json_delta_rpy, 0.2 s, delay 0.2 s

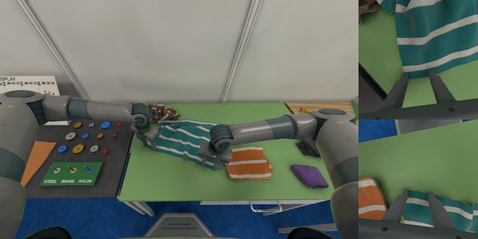R 405 -151 817, 0 -1 -100, 31 95 -1, 50. L 517 165 817, 1 0 -100, -46 -89 -1, 51. Base. Head 0 48. Camera 135 0 1467, 67 0 -75, 0 -100 0

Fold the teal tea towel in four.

{"right": {"position": {"x": 3.0, "y": -1.5, "z": 0.1}, "rotation": {"roll": 0.3, "pitch": 0.0, "yaw": 0.0}}, "left": {"position": {"x": 0.0, "y": 0.1, "z": 0.0}, "rotation": {"roll": -0.3, "pitch": 0.0, "yaw": 0.0}}}
